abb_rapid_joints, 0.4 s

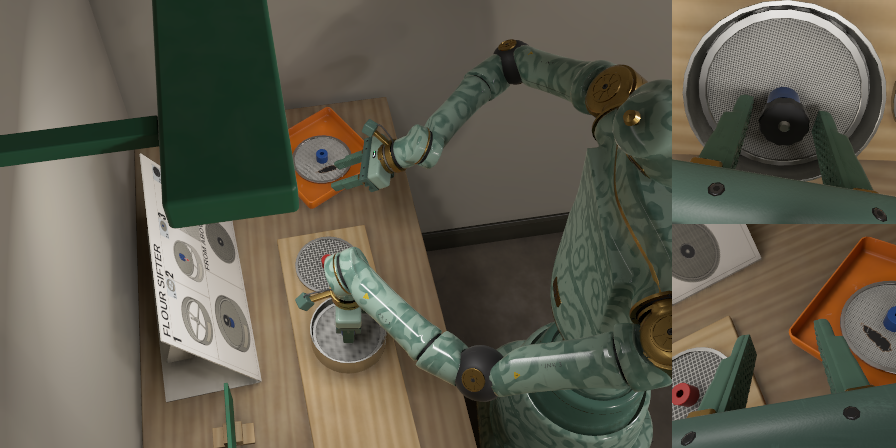R joints 48 54 -62 112 30 -74 -88, 575 -288 137, 81 -9 -58, -11 -99 0, 48. L joints 64 1 -56 58 85 -119 85, 555 38 76, 0 1 -100, 1 -100 -1, 49. Torso joints 347. Base. Camera 550 762 1540, 2 -55 -84, -100 -1 -1
T_ROB_R: MoveAbsJ [48.3,53.8,-61.9,111.6,30.4,-73.9,-87.8], vmax, fine, tool0;
T_ROB_R: g_MoveTo 47.7;
T_ROB_L: MoveAbsJ [63.9,1.0,-55.6,58.0,85.2,-119.4,85.0], vmax, fine, tool0;
T_ROB_L: g_MoveTo 48.7;
Set_torso [347.0];
Set_base [0.0,0.0,0.0];

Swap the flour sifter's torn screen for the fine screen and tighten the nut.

T_ROB_L: MoveAbsJ [63.5,0.5,-54.5,57.9,84.4,-120.3,115.5], vmax, fine, tool0;
T_ROB_L: g_MoveTo 28.2;
Set_base [0.1,0.1,0.0];
